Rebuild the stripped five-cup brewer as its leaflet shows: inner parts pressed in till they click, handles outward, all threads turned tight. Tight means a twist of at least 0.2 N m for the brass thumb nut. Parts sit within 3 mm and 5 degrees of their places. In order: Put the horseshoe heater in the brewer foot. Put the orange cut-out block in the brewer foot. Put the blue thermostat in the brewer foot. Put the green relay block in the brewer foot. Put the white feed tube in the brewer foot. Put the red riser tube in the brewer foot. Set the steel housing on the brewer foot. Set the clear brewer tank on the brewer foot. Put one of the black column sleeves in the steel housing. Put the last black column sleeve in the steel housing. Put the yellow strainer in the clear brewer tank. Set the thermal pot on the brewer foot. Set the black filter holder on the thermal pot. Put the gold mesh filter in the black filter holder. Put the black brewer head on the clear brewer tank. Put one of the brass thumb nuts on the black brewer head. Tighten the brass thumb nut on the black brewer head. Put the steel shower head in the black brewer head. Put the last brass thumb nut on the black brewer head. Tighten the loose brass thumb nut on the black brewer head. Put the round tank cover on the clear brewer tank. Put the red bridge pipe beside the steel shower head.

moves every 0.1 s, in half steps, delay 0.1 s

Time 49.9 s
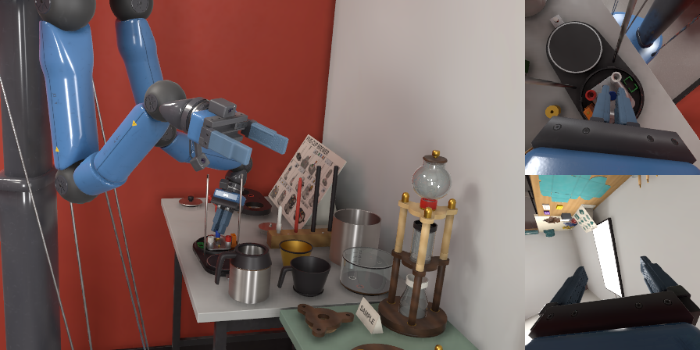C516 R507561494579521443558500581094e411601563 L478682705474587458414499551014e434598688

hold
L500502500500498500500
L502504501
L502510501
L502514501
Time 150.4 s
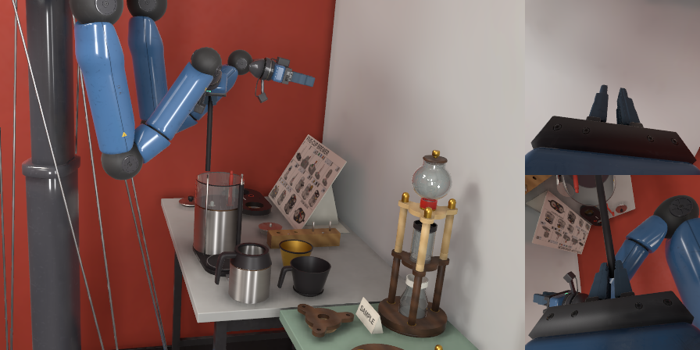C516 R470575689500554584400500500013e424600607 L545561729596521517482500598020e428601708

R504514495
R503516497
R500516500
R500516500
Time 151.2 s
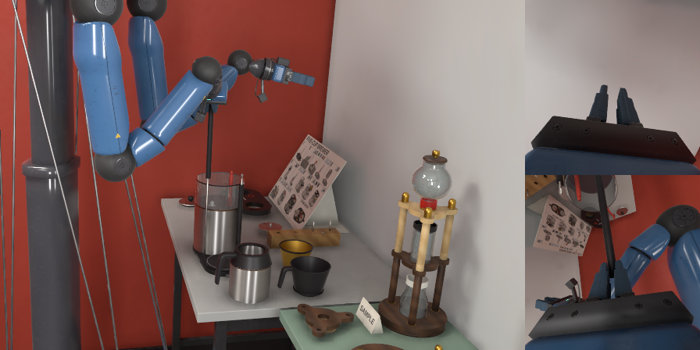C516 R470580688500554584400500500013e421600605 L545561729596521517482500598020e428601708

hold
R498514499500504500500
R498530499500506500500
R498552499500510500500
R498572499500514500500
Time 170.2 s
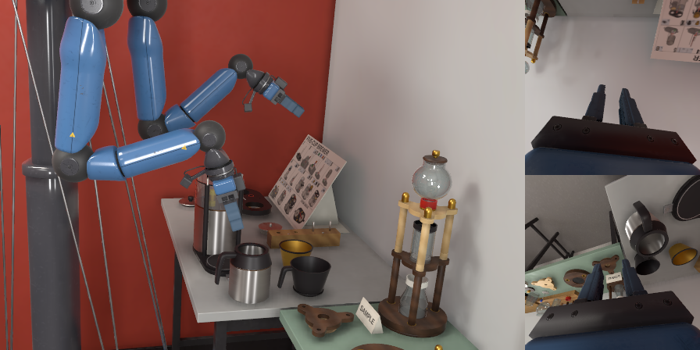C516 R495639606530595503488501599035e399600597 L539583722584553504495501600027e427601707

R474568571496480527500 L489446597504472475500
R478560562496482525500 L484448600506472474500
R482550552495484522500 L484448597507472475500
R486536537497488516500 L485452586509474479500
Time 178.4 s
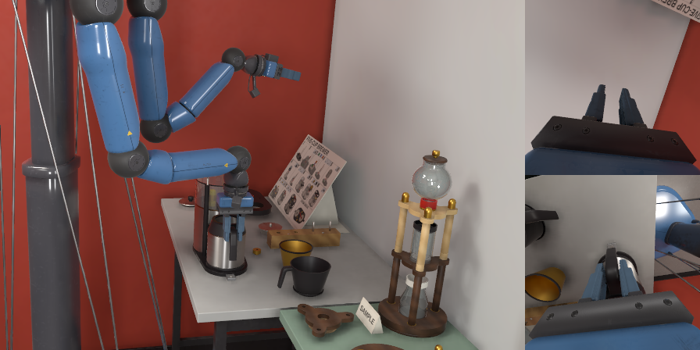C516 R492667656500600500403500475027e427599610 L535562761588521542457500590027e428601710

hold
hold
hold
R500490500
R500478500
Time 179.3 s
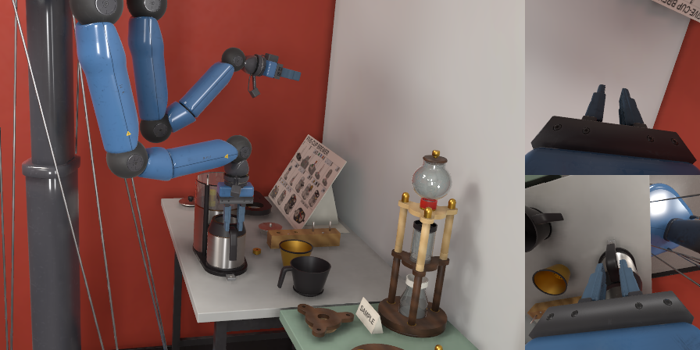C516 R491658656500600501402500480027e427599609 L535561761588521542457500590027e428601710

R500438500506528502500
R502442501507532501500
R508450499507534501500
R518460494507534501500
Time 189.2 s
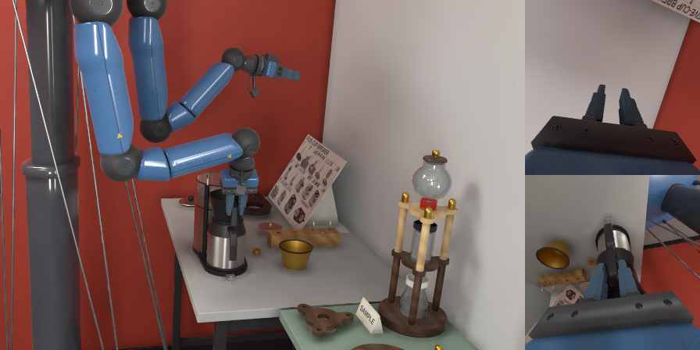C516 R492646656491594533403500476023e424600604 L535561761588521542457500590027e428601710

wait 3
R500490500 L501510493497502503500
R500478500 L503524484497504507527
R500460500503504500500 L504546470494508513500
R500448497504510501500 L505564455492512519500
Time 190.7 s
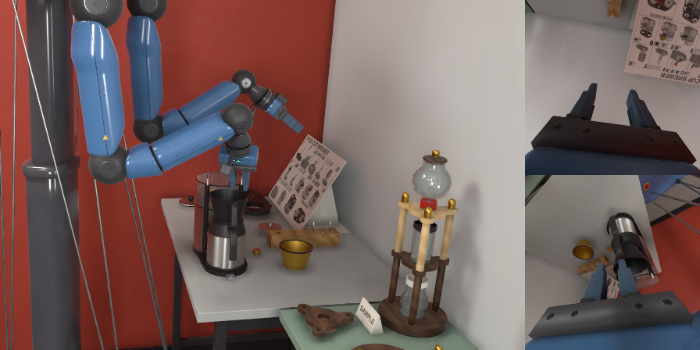C516 R495623642507587549401500515023e417601600 L538602733576563515480500598054e424601707

R516464438514534496500 L502594437495518532500
R514464437514536496500 L503592438497518533500
R516464438512536494500 L503592438498516532500
R516466438513534493500 L503590438498516532500
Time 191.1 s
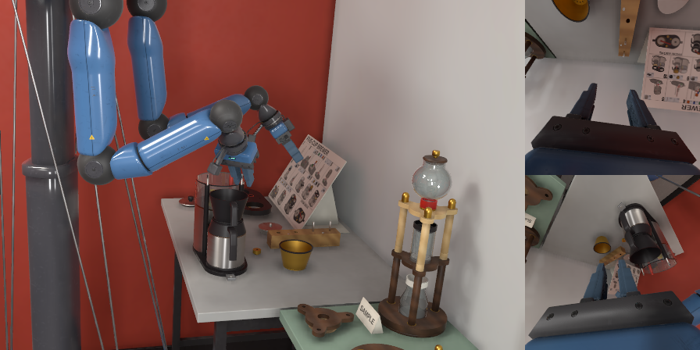C516 R498615628524581554409500541023e412601599 L539624719559580504493500600054e428601707

R517466434512534492500 L500592439499518533500
R517464434512534492500 L502590440501518531500
R516464436510534490500 L500590439502516532500
R516464436510534490500 L502588440502516532500
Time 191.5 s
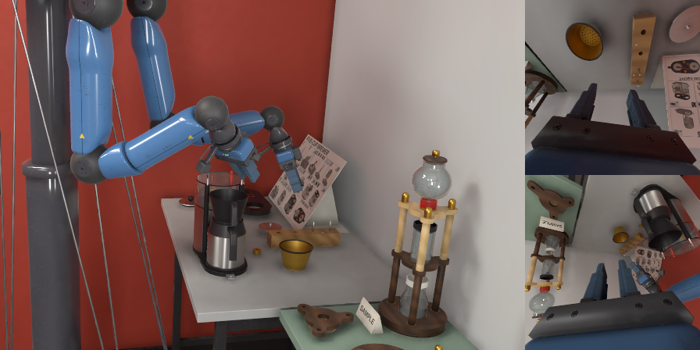C516 R502607614542574553422500563023e408601599 L539644706538592498506500600054e437599706

R517464434509536489500 L502588440502516532500
R515464433509536489500 L501586442503516531500
R515464433507534488500 L500578449506516528500
R517464431507534488500 L501566457504512524500
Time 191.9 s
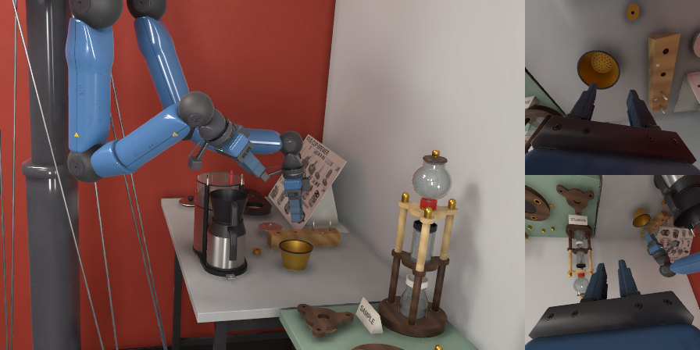C516 R505599599561566544442500581023e406601601 L540664692514599497518500598054e453595702

R515464430507536488500 L499546469502508517500
R515462430506536487500 L497528482502506510500
R512462430504534485500 L496514492502504504500
R512462430503534484500
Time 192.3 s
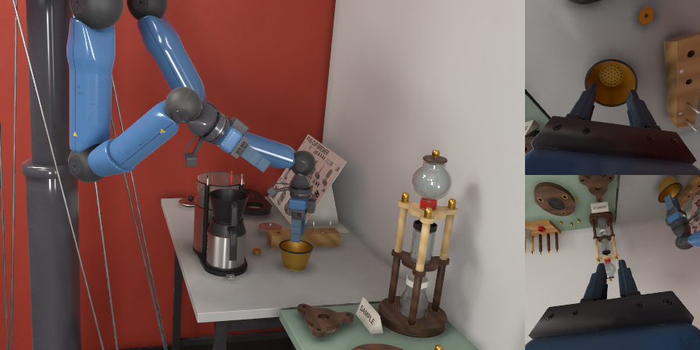C516 R509591584577557528466499594023e406601602 L540675685501600500525500597054e465589698

R512462430503534484500
R512462430501536486500
R512462428501536486500
R512464428501534486500
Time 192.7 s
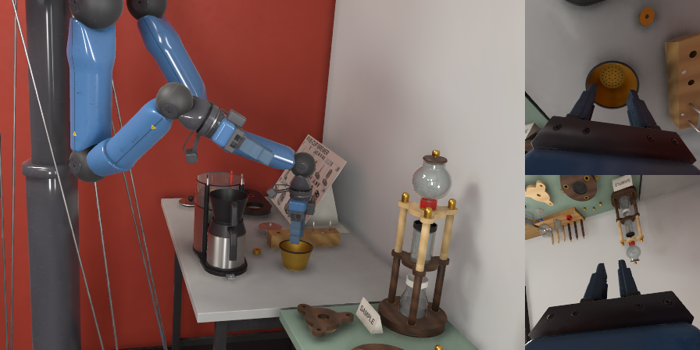C516 R511583568588548508491500600023e407601602 L540676685500600500526500597054e466589698

R511464429498534486500
R509462428497536485500
R509462428497536485500
R508464429496536486500
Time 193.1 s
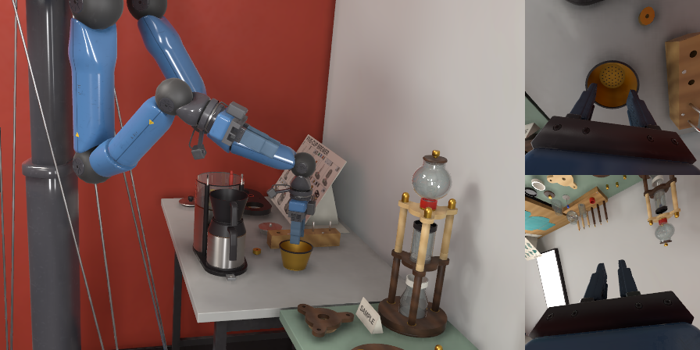C516 R514574552591537484518500598023e410601600 L540676685500600500526500597054e466589698

R506462428496536486500
R508462429496534486500
R507466437494530488500
R504472447493528489500
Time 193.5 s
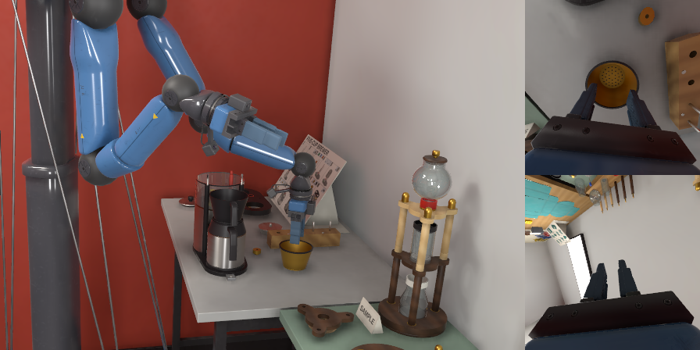C516 R515567538588528462540500592023e414601597 L540676685501600500526500597054e466589698

R500480462495520493500
R500486477497512497500
R499492489498506499500
R500498497
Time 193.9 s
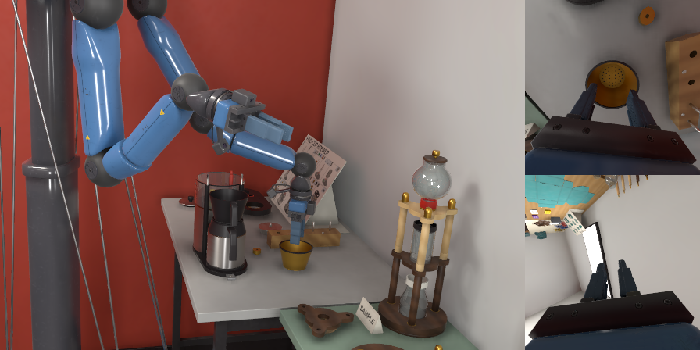C516 R516562527581521445556500583023e418601594 L540676685500600500526500597054e466589698

hold
hold
L500504500
L500510500
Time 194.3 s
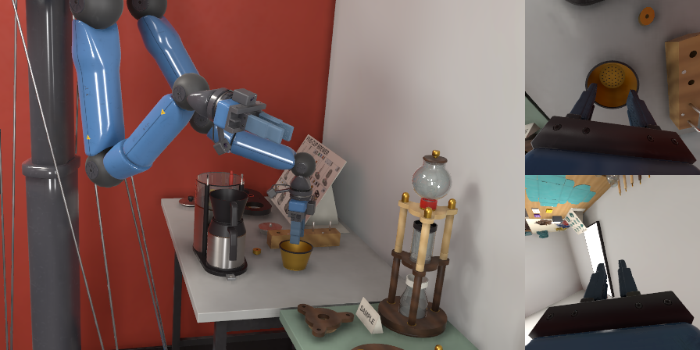C516 R516561527581521445557500582023e418601594 L540676685500600500526500597054e466589698

L500520500499500502500
L498528499
L500530500
L500526500
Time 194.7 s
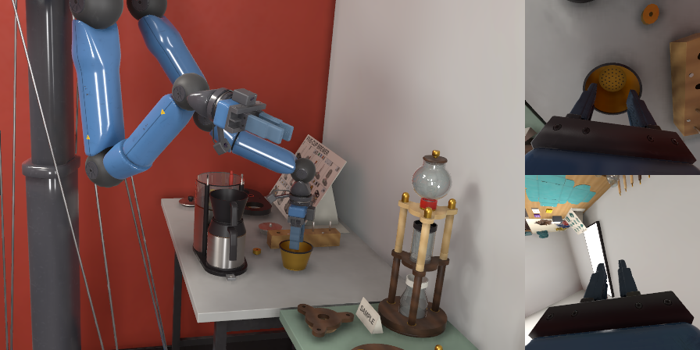C516 R516561527581521445557500582023e418601594 L540680685500600500526500597054e469587698

L499520502
L500512500500500500521
L498506499
hold
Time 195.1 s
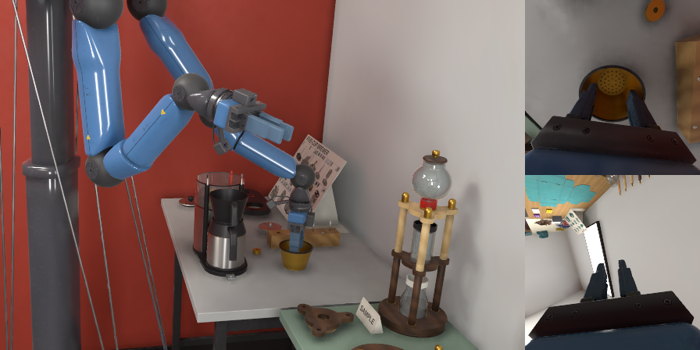C516 R516561527581521445557500582023e418601594 L540685685499600500526500597054e473584697

L500500500
hold
hold
hold
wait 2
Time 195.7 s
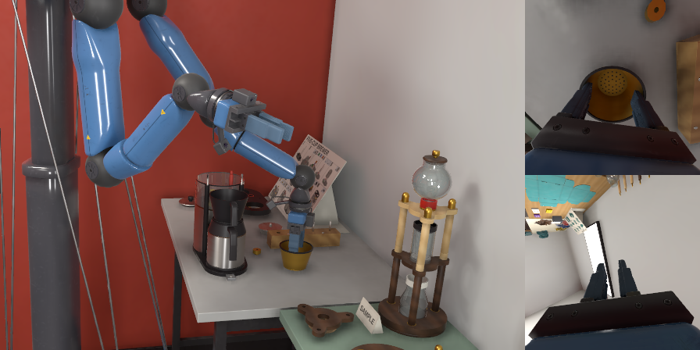C516 R516561527581521445557500582023e418601594 L540685685500600500526500597070e473584697

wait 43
L500490500
L503476497
L506456489
L509438482
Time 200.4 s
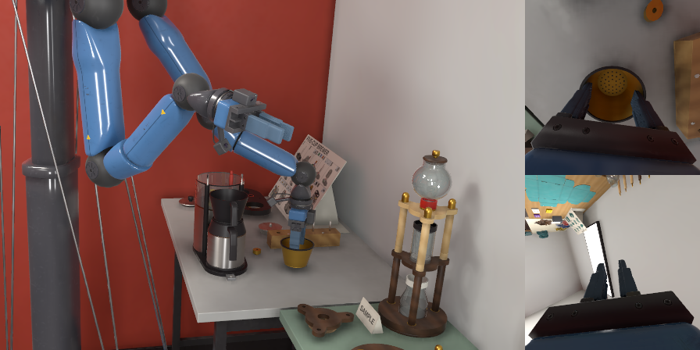C516 R516561527581521445557500582023e418601594 L540681684500600500526500597070e471585697

L516422474
L520412465
L524404460
L527404460
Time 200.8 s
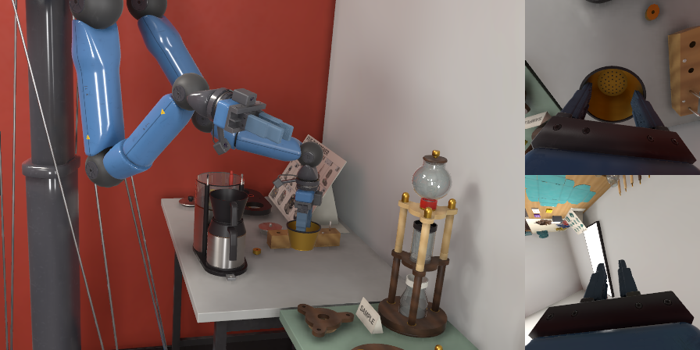C516 R516561527581521445557500582023e418601594 L543666679500600500526500597070e468587696

L525406459
L525406459
L525404459
L525402459
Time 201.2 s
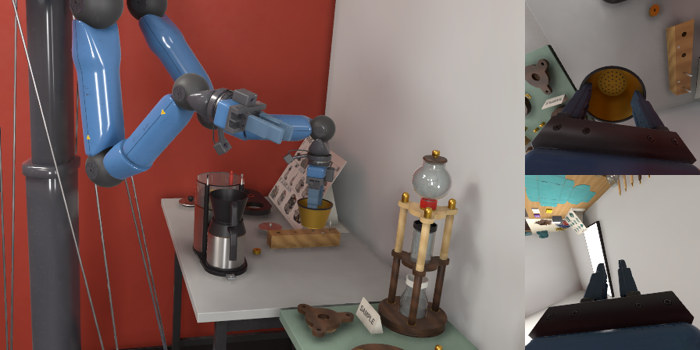C516 R516561527581521445557500582023e418601594 L550642669500600500526500597070e472584692

L525404459
L525406459
L523414465
L519428469
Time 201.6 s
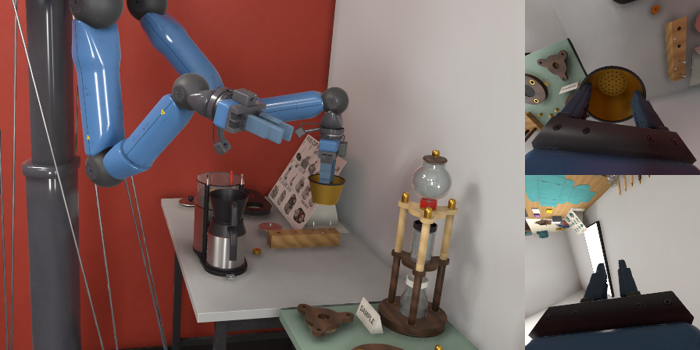C516 R516561527581521445557500582023e418601594 L555621660500600500526500597070e480576686

L515450478
L509468489
L502484494
hold
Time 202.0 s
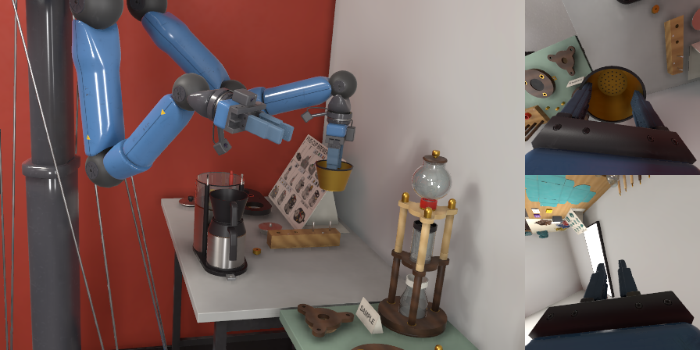C516 R516561526581521445557500582023e418601594 L558611656500600500526500597070e485570683

hold
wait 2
B499500500
B497501500
L499500502 B496502500
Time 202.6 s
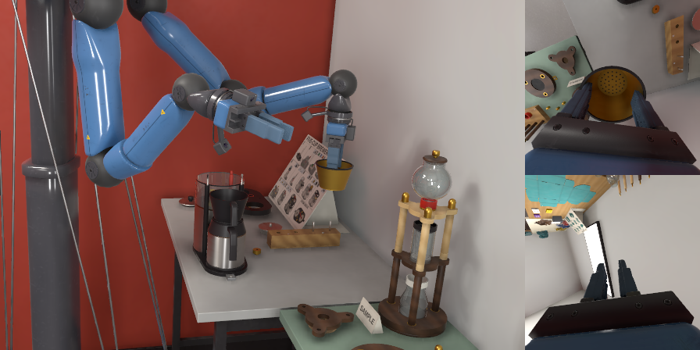C516 R516561527581521445557500582023e418601594 L558611655500600500526500597070e485570682

B495503500
B494504500
B492504500
B492504500
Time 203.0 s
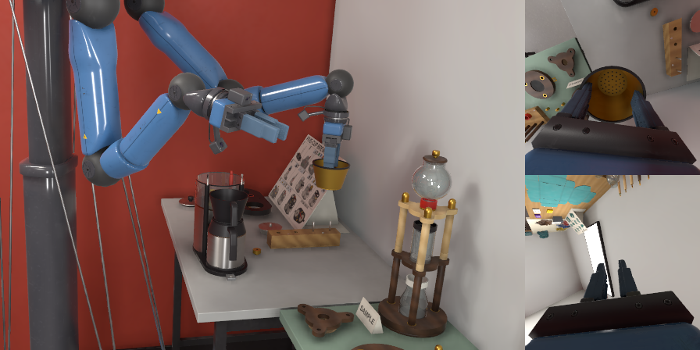C516 R513561528581521445557500582023e416601595 L555611657500600500526500597070e483570684

B491504500
B491505500
B491505500
B492505500
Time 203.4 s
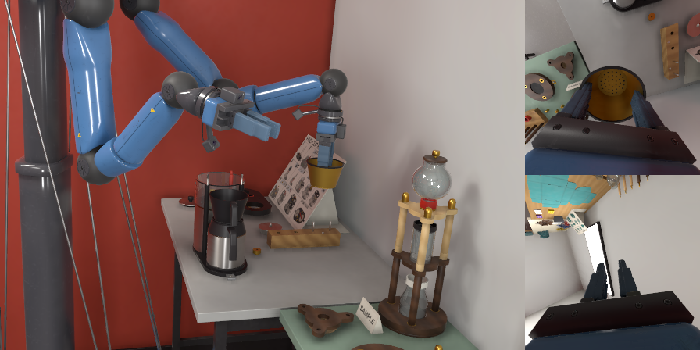C516 R510561530581521445557500582023e412601598 L552611659500600500526500597070e479570686

B492504500
B492504500
B493503500
B494503500
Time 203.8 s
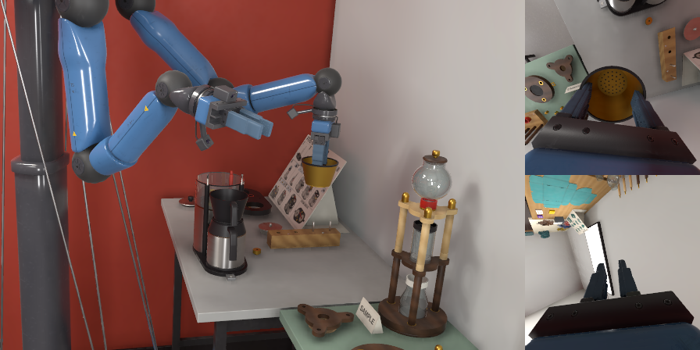C516 R506561533581521445557500582023e409601600 L548611662500600500526500597070e475570688

B495502500
B497502500
B498501500
hold
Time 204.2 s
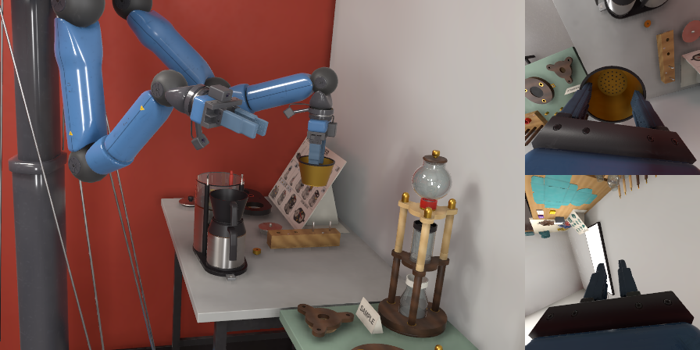C516 R504561534581521445557500582023e407601601 L546611663500600500526500597070e473570690

B499501500
B498501500
B497502500
B495503500
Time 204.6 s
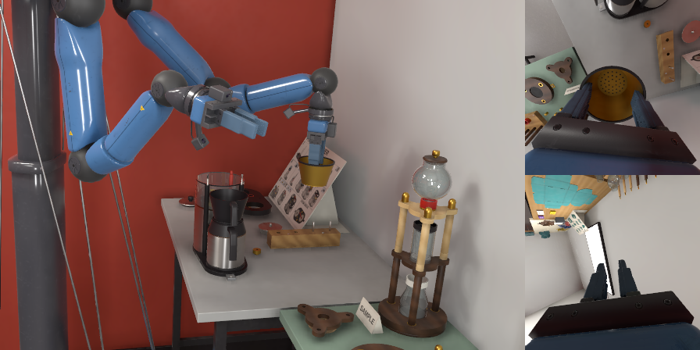C516 R504562534581521445557500582023e406601602 L546611663499600500526500597070e473570690

B494503500
B493503500
B492504501
B491505500
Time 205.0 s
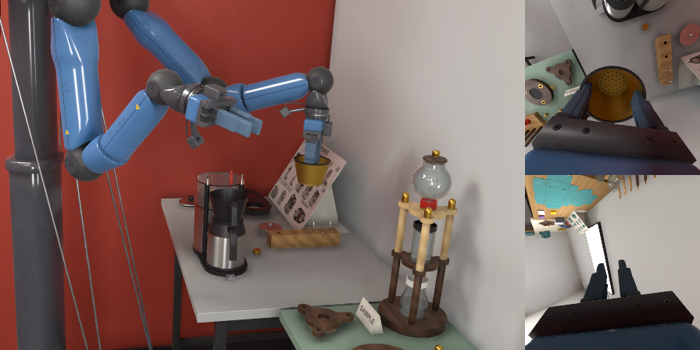C516 R501561536581521445557500582023e404601603 L543611665500600500526500597070e470570691

B491505500
B492505500
B492504500
B491504500
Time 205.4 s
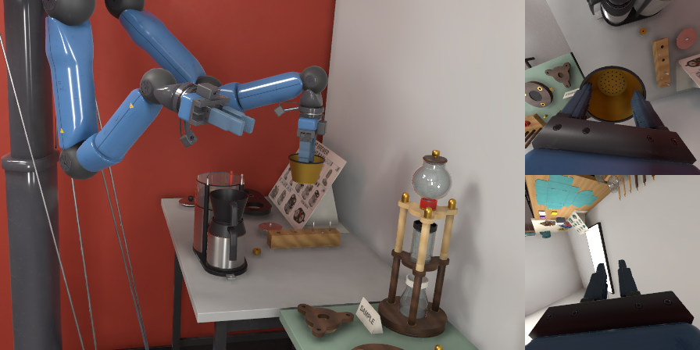C516 R498561538581521445557500582023e400601605 L539611668500600500526500597070e467570694

B492504500
B493504500
B494503500
B494503500
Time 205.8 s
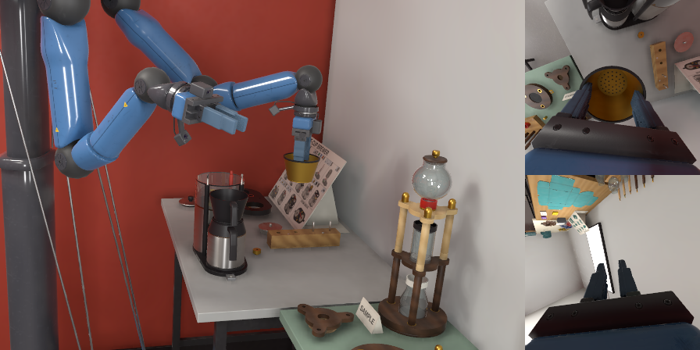C516 R494561540581521445557500582023e397601607 L536611669500600500526500597070e463570696

B496502500
B497502500
hold
hold
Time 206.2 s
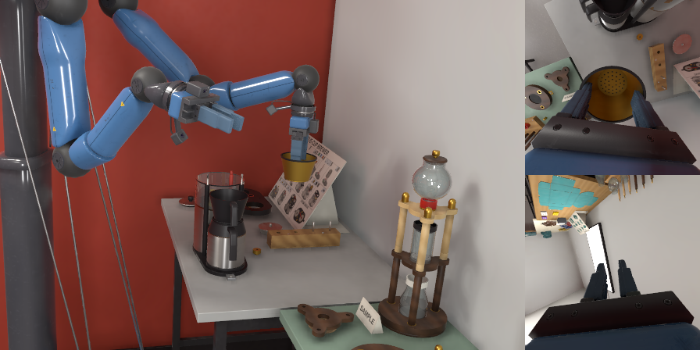C516 R493561542581521445557500582023e395601609 L534611671500600500526500597070e461570697

B499500500
B497501500
B495502500
B494503500
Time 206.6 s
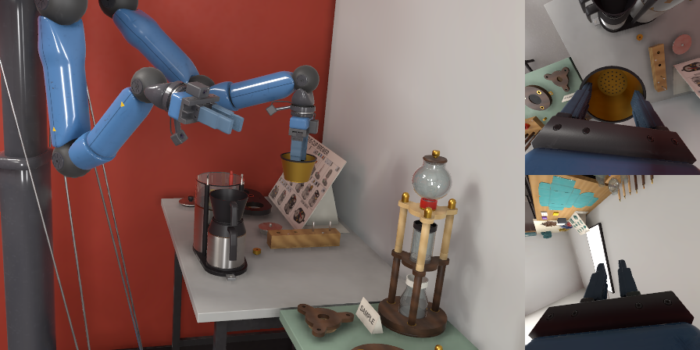C516 R492562542581521445557500582023e394601609 L534611671499600500526500597070e461570698

B494504501
B493504501
B492505500
B491505500
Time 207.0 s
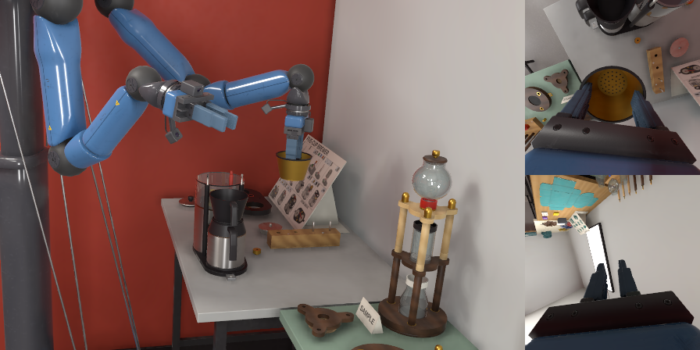C516 R489561544581521445556500583023e392601611 L531611673500600500526500597070e458570699

B491505500
B491504500
B491504500
B492504500
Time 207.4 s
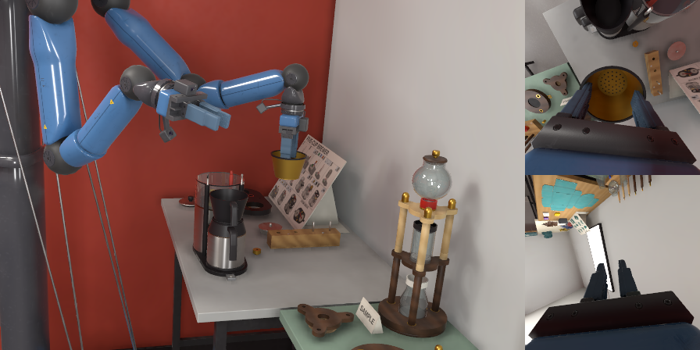C516 R485561546581521445556500583023e388601613 L527611675500600500526500597070e454570702

B493504500
B493504500
B494503500
B496502500
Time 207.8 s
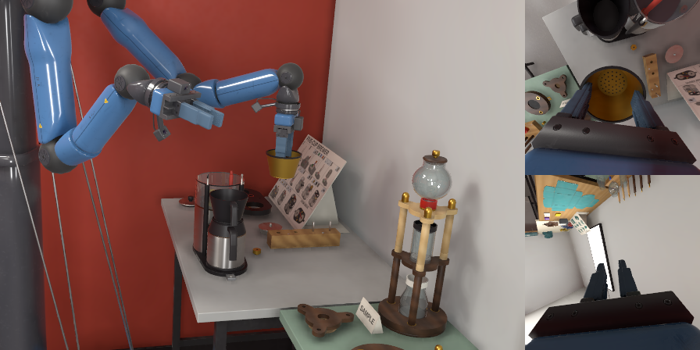C516 R482561548581521445556500583023e385601615 L524611677500600500526500597070e451570704

B497502500
hold
hold
B499500500
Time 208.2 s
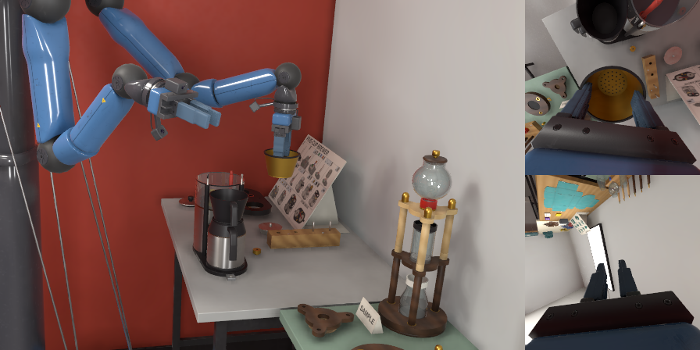C516 R481561549581521445556500583023e383601616 L523611678500600500526500597070e450570705

B497501500
B496502500
B495503500
B494503500
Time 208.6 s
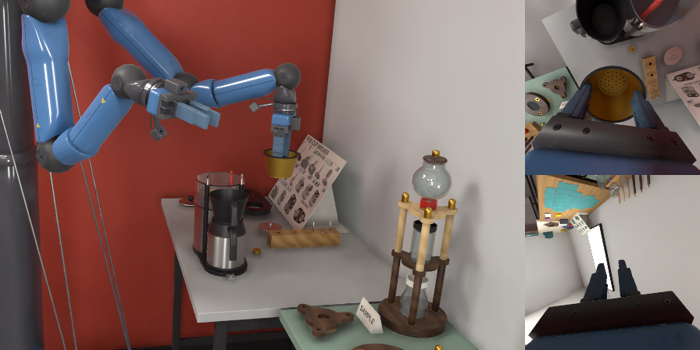C516 R481562549581521445556500583023e383601617 L522611678499600500526500597070e449570705

B493504500
B492504500
B491505500
B491505500
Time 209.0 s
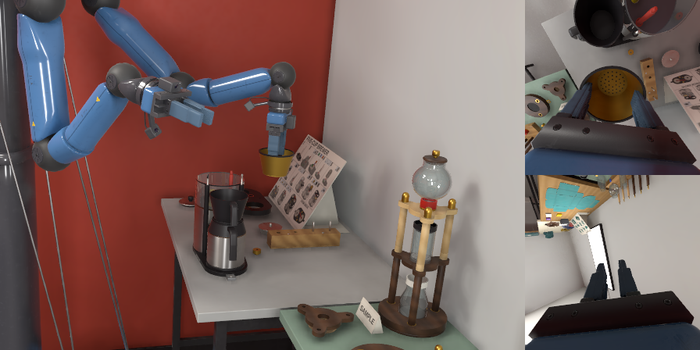C516 R477561551581521445556500583023e380601619 L519611680500600500526500597070e446570707

B491505500
B492504501
B492504501
B492504500
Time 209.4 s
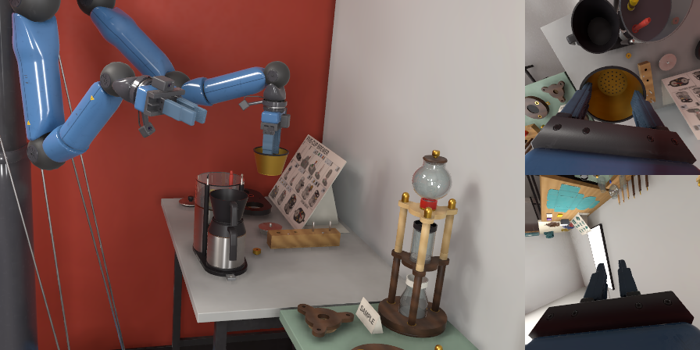C516 R473561554581521445556500583023e376601621 L515611683500600500526500597070e442570710

B493504499
B494503500
B495503500
B496502500
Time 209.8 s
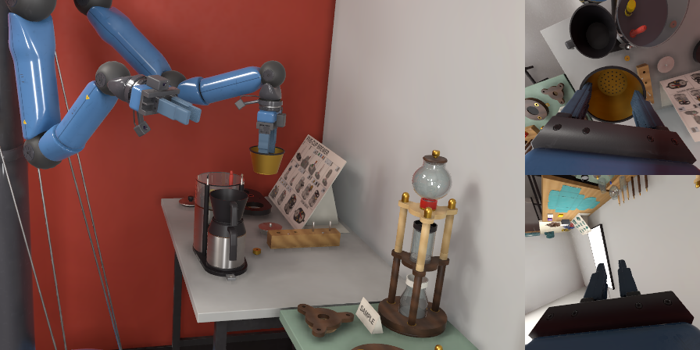C516 R470561556581521445556500583023e373601623 L512611685500600500526500597070e439570712

hold
hold
B499501500
B497502500
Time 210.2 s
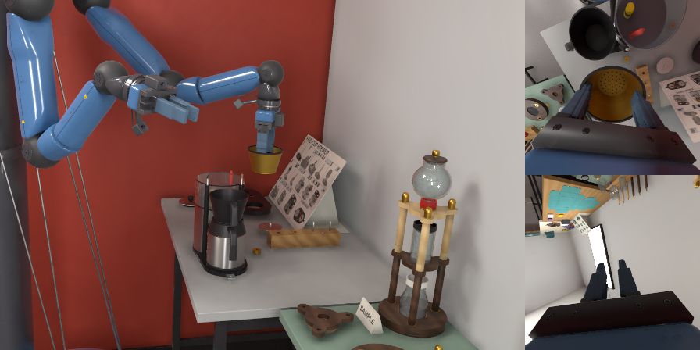C516 R470561556581521445556500583023e372601623 L511611686500600500526500597070e438570712

B495503500
B493503500
B492504500
B491504501
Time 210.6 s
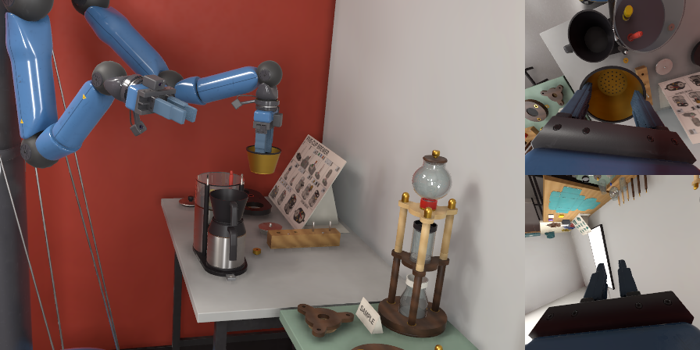C516 R468562558581521445556500583023e370601625 L509611687499600500526500597070e436570713

B492504500
B493504500
B494504500
B495503500
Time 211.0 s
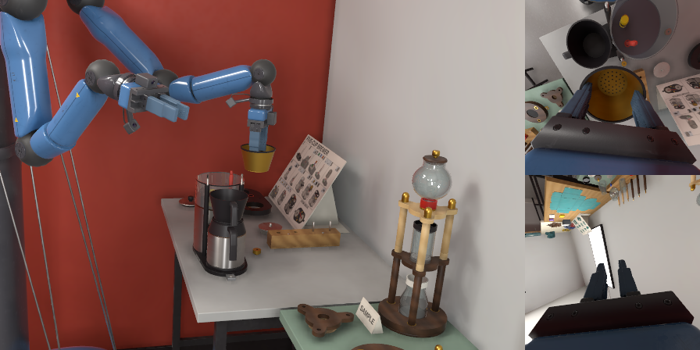C516 R464561560581521445556500583023e367601627 L505611689500600500526500597070e433570715

hold
hold
hold
hold
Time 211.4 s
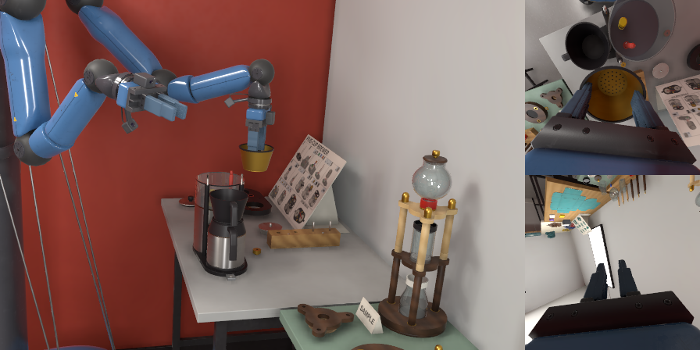C516 R463561561581521445556500583023e365601628 L505611690500600500526500597070e432570716

hold
hold
hold
L489502494
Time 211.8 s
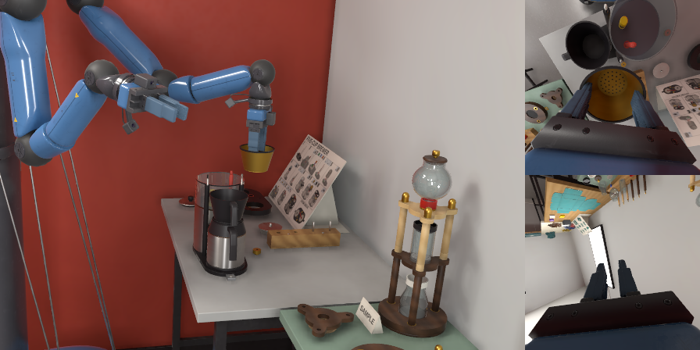C516 R464562560581521445556500583023e366601628 L505611690500600500526500597070e432570716

L480508484
L464516468
L450522457
L441534452
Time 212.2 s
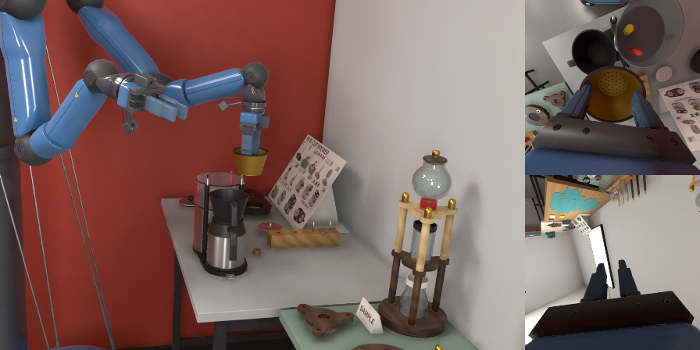C516 R463561561581521445556500583023e365601628 L499614685500600500526500597070e428573715

L442542454
L455544467
L471542479
L486534489
